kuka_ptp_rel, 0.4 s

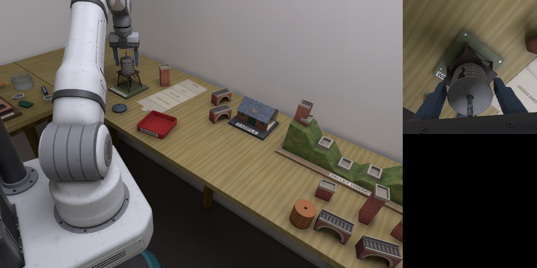R joints -62 50 66 0 63 1, 382 598 923, 1 0 -100, 88 -48 1, 67. Torso joints 482. Base. Camera 24 -453 1430, 46 63 -63, 84 -55 6

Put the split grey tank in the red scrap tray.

PTP_REL {A1 0.00, A2 0.08, A3 -0.06, A4 0.00, A5 0.00, A6 -0.07}
GRIP(49.6)
